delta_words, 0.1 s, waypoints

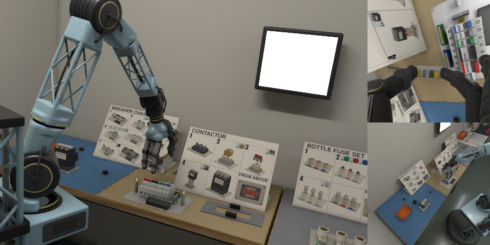R -27 509 1484, 26 93 24, -64 36 -68, 38, tips 0 -32 175, 30 98 175, 0 29 177, -30 94 177. Base. Camera 680, 2 23 97, 99 -11 0

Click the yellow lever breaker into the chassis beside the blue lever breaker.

R right 44 up 10 near 61 tipnear 14 ccw 10 tipright 5 close 15t500534485i500501499m500450474r500500500 B500500500
